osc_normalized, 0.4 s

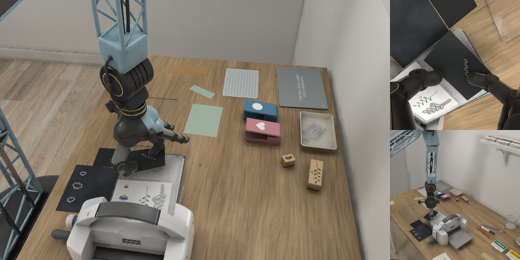R 501 -46 835, 0 2 -100, 59 81 2, 42, tips 0 -33 157, 30 125 157, 0 32 160, -30 123 159. Camera 735 -637 1557, -12 70 -70, 99 15 -1

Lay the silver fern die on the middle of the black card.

[0.009, 0.015, 0.015, 0.000, 0.000, 0.000, 0.47, 0.000, 0.000, 0.000, 0.000, 0.000, 0.000, 0.000, -0.006, 0.000, 0.000, 0.000, 0.000]
